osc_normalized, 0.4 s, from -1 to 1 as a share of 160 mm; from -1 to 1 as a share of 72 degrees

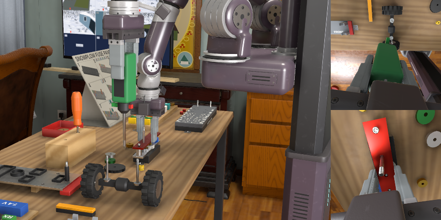R 320 120 64, 1 0 -100, 98 19 1, 32. L 197 460 315, 0 0 -100, 0 -100 0, 46. Base. Camera -332 1338 461, 43 -88 -22, -90 -44 2

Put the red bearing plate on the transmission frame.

[0.003, -0.004, 0.126, 0.003, 0.005, -0.001, -0.14, 0.202, -0.375, 0.006, -0.002, 0.000, -0.211, 0.24, 0.000, 0.000, 0.000]
